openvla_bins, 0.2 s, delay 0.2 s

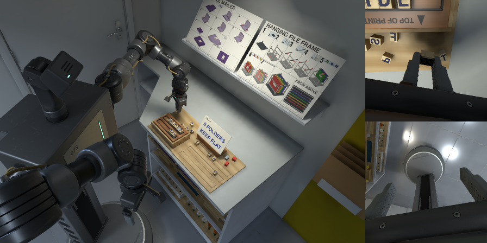R -135 260 829, -3 68 73, -33 69 -65, 110. L -26 -76 1592, -5 64 77, -42 -71 56, 21. Camera 1223, 3 -68 -73

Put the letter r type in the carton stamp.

128 128 128 128 128 128 255 119 132 119 131 74 75 37
